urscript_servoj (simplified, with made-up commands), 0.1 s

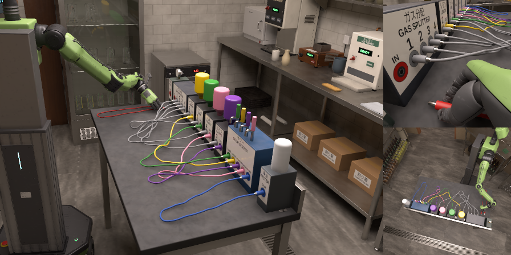R joints 7 45 64 -97 163, 311 -665 15, 15 -58 -80, -97 -23 -1, 4, tips 15 32 125, 16 59 126, 6 44 74, -10 40 66. Torso joints 778. Base. Camera -1722 -560 845, 90 -13 -42, -12 -99 4
servoj([0.1202, 0.7935, 1.1255, -1.6981, 2.8428])
rq_move(245)
set_thumb([0.015, 0.032, 0.125])
set_index([0.016, 0.059, 0.126])
set_middle([0.006, 0.044, 0.074])
set_ring([-0.010, 0.040, 0.066])
set_torso([0.778])
set_base([0.000, 0.000, 0.0000])

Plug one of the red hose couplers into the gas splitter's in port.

servoj([0.1245, 0.7901, 1.1165, -1.6913, 2.8410])
rq_move(255)
set_thumb([0.017, 0.053, 0.117])
set_index([0.019, 0.039, 0.118])
set_middle([0.006, 0.043, 0.072])
set_ring([-0.010, 0.040, 0.063])
set_base([0.000, 0.000, -0.0003])
